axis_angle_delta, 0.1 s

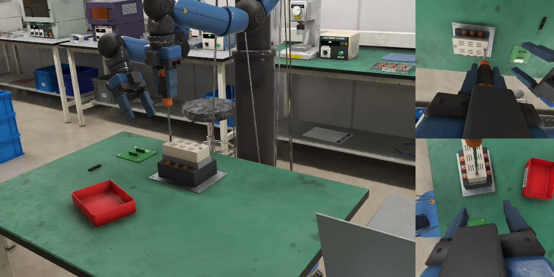R 514 -235 163, 32 46 -83, 92 -37 15, 76. L 553 -135 244, -1 0 -100, -45 -89 0, 31. Base. Camera 1668 281 560, -90 -25 -36, -25 97 -5

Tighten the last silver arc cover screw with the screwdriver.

right position: 0.0 0.0 0.0
left position: 0.1 0.1 -0.1; rotation: 0.00 0.00 -1.00 27.5; gripper: 0.0
base: 0.0 0.0 0.0
